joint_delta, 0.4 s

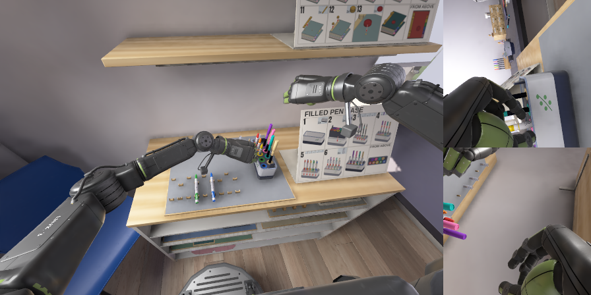R joints 80 76 -65 111 84 -43 -57, 551 -312 315, 79 -20 -59, 25 97 1, 8, tips 20 27 125, 21 61 126, 5 39 109, -9 34 64, -20 35 59. L joints 64 10 -77 75 108 -35 -114, 508 -186 113, 56 -61 -56, 70 71 -8, 5, tips 22 -30 125, 21 -64 125, 5 -37 69, -9 -34 64, -20 -36 59. Torso joints 395. Base. Camera 103 -13 585, 69 -9 -72, -13 -99 0

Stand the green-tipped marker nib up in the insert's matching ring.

R500500500500501500499499t500500500i500499500m500500500r500500500l501499501 L587569430513549406794499t500500500i500500500m500500500r500501500l501500501 B500500500
